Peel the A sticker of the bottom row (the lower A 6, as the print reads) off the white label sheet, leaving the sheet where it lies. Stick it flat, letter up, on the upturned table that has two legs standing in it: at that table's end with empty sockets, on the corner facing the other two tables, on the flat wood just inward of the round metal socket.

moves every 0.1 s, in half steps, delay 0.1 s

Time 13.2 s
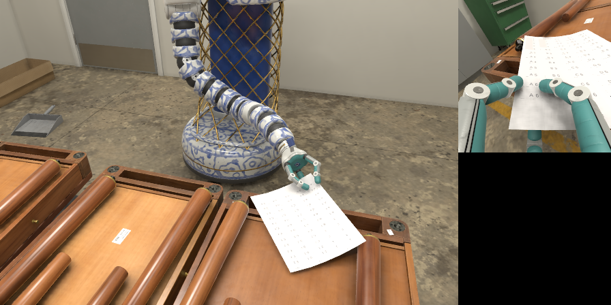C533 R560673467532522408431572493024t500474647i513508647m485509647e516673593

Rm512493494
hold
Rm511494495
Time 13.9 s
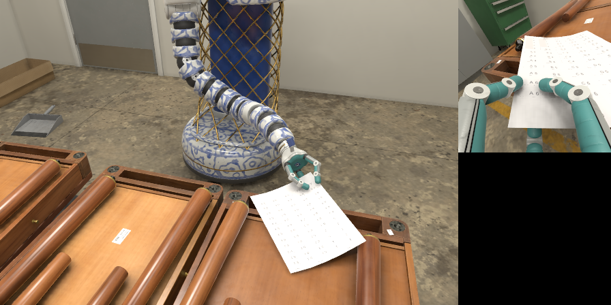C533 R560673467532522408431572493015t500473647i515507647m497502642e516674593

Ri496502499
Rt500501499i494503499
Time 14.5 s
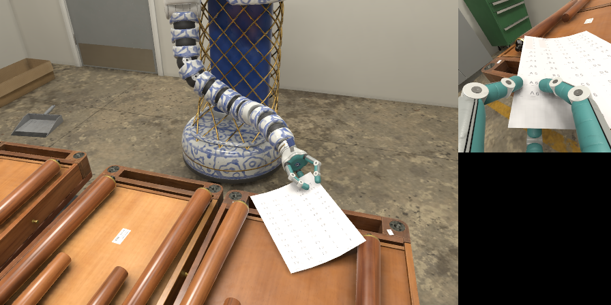C533 R560673467532522408431572493015t500473646i514507647m497502642e516674593

Rt500484502i493497500m494504501
Rt500481502i494498500m494503500
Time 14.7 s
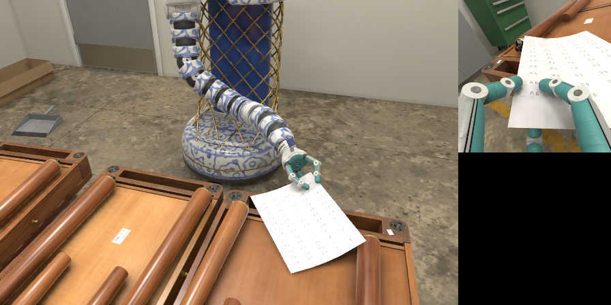C533 R560673467532522408431572493019t500469646i513507647m494503643e516674593

Rt500482501i493498499m495504499
Rt500485499i493498498m495504499
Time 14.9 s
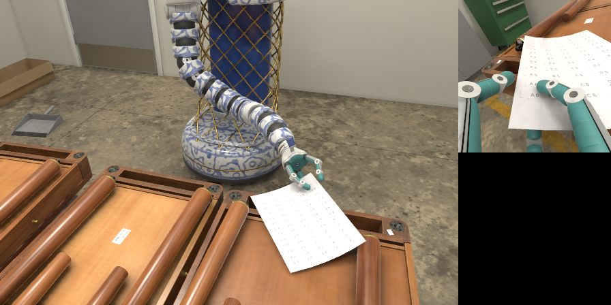C533 R560673467532522408431572493028t500455648i509506647m491505642e516674593

Rt500491499i496498498m494505500
Rt500496499i499499498m491505503
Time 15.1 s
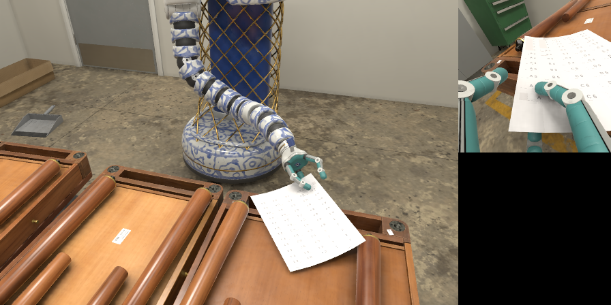C533 R560673467532522408431572493033t500448647i505504646m488508642e516674593

Ri503501499
Ri505502501m496502503
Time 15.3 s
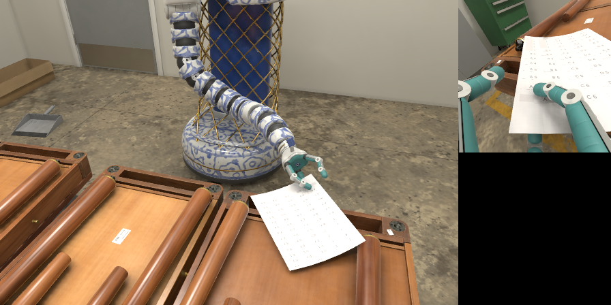C533 R560673467532522408431572493037t500447647i505504645m484510643e516674593

hold
hold
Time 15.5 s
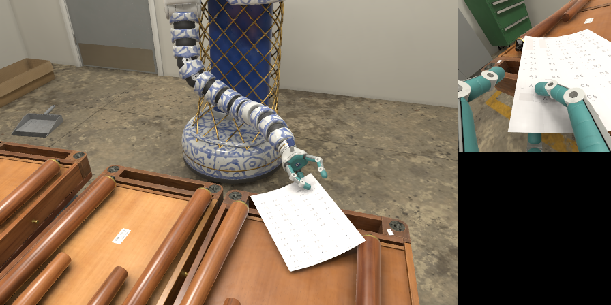C533 R560673467532522408431572493041t500447646i509505646m481511645e516673593

hold
Rt500499500
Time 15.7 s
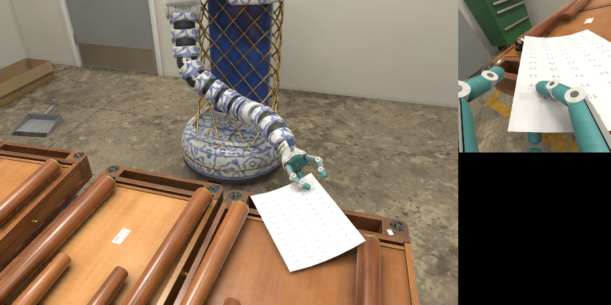C533 R560673467532522408431572493042t500447646i510506646m481511646e516673593

Rm501499501
R498494501
R497490500500500503500t500499500
R498490501503502513500
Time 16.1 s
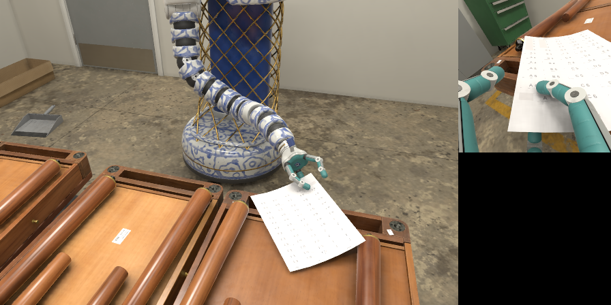C533 R560673467532522408431572493041t500447646i510506646m482511646e516673593

R500492503508506528500
R501494504511510538500
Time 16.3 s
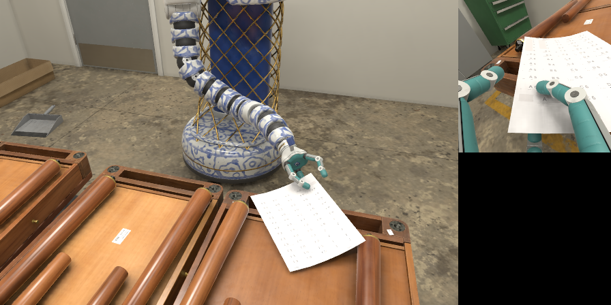C533 R560672467531524408429570494041t500446646i510506646m482510647e517672593

R502496506512512542500
R504498507512514542500
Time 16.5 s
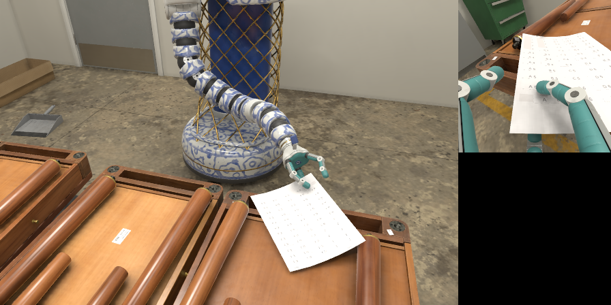C533 R560672467525530408421561498041t500446646i510506646m482510647e520669592

R504496505512514542500
R503494503510514543500
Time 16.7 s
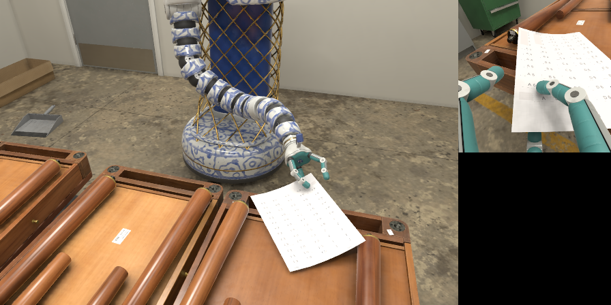C533 R560673468520534408416554502042t500446646i510506646m482510647e521668591

R502498506513514544500
R502498506512514545500
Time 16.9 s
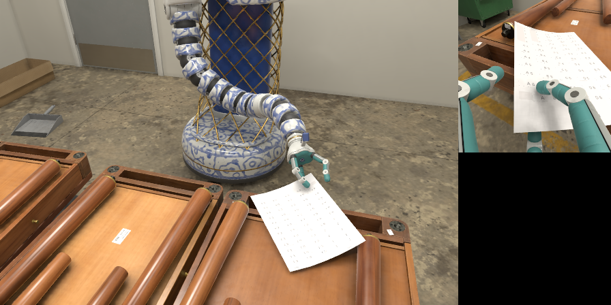C533 R560673468510539409409540508042t500446646i510506646m482510647e526665589

R502496506513514544500
R504498507513512544500
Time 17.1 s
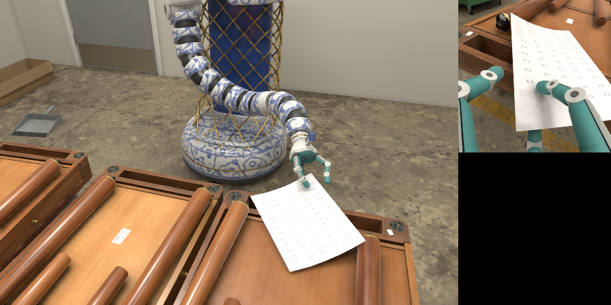C533 R559673468503542409406531511042t500446646i510506646m482510647e528663588

R502498506512512542500
R500494503509510532500
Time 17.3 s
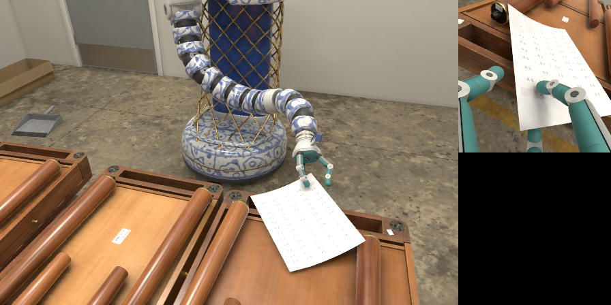C533 R560673469492546412403516517042t500446646i510506646m482510647e533658585

hold
hold
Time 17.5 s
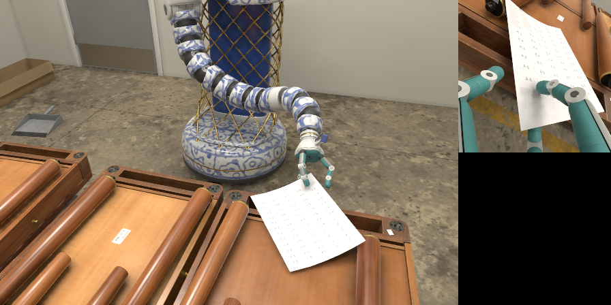C533 R560673469487547413402507519042t500446646i510506646m482510647e534657584

hold
hold
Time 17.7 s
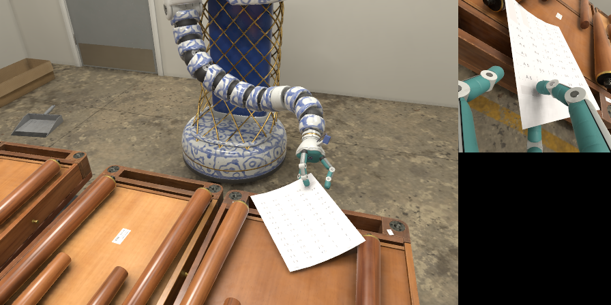C533 R559673469484547413402504520042t500446646i510506646m482510647e535656584

hold
hold
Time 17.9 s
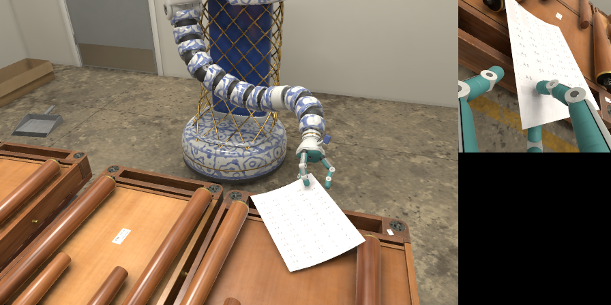C533 R559673469484547413402504520042t500446646i510506646m482510647e535656584

hold
hold
R500496500
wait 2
R503502503
R504504505
